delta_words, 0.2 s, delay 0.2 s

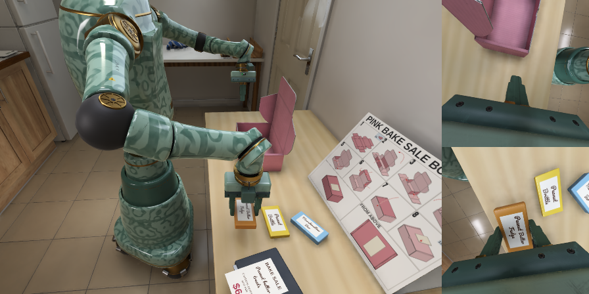R 71 509 429, 0 100 0, 100 0 0, 54. L 107 442 1031, 1 93 -37, -100 0 -2, 0. Base. Camera 603, 1 57 82, 100 -1 0

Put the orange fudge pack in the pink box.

R right 27 up 26 away 107 cw 26 close 9 L right 0 B500500500
